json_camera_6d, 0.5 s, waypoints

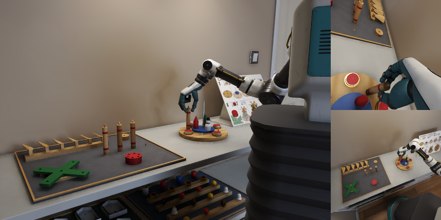R 117 -3 1308, 3 98 20, -100 3 -1, 17, tips 15 31 124, 24 63 126, 6 64 126, -10 40 63, -21 39 57. Base. Camera 1205, 0 -98 -20
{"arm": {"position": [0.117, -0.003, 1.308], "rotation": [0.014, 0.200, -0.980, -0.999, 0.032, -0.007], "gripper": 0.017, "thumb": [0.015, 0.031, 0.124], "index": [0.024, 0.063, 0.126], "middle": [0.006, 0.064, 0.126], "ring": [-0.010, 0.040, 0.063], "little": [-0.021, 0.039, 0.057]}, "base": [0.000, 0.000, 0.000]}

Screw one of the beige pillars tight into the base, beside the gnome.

{"arm": {"position": [0.116, -0.005, 1.307], "rotation": [-0.146, 0.199, -0.969, -0.989, -0.009, 0.148], "gripper": 0.000, "thumb": [0.016, 0.040, 0.122], "index": [0.023, 0.054, 0.124], "middle": [0.006, 0.057, 0.124], "ring": [-0.010, 0.040, 0.063], "little": [-0.020, 0.039, 0.056]}, "base": [0.000, 0.000, 0.000]}
